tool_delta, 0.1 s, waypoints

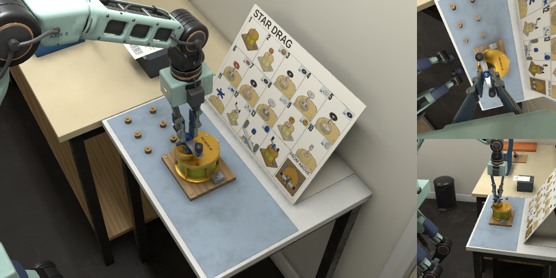R -37 912 804, -1 100 1, 88 0 48, 17. Base. Camera 1857, 1 76 65, 100 -1 0

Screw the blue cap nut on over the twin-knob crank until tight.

R499502500499500580483 B500500500
